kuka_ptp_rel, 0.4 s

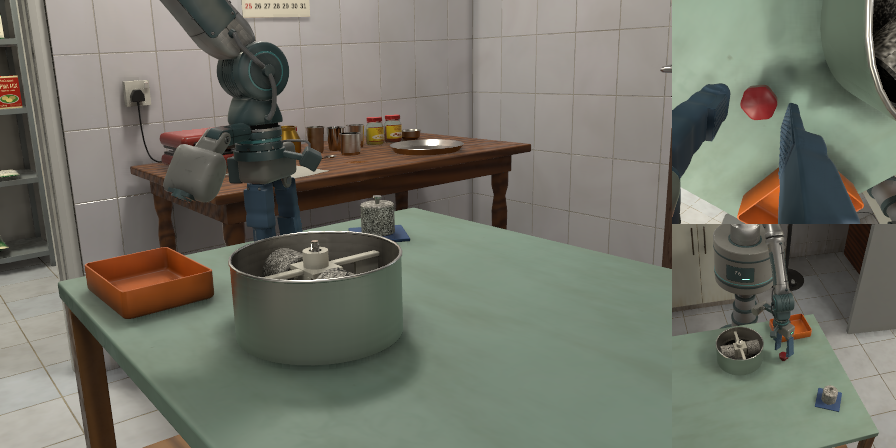R joints -24 58 82 0 39 -120, 616 262 836, 1 0 -100, -59 -81 -1, 54. Torso joints 246. Camera 577 -661 1101, 14 96 -24, 99 -16 -5

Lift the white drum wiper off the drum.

PTP_REL {A1 6.59, A2 -9.68, A3 4.67, A4 -0.11, A5 5.09, A6 7.35}
GRIP(47.5)
